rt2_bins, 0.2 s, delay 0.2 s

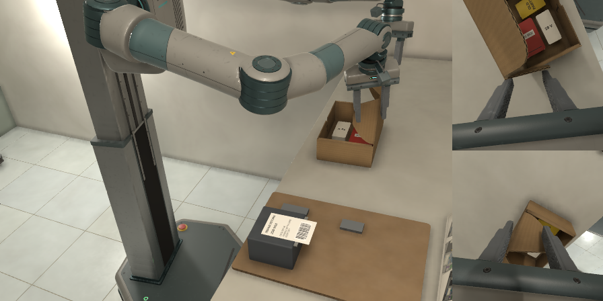R 694 -26 188, 5 24 -97, -97 -20 -10, 56. L 728 244 189, -3 -24 -97, -89 44 -8, 56. Base. Camera 678 -1174 843, -29 78 -55, 96 28 -10

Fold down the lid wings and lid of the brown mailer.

0 119 131 124 128 128 128 143 118 129 124 128 128 128 142 128 128 128
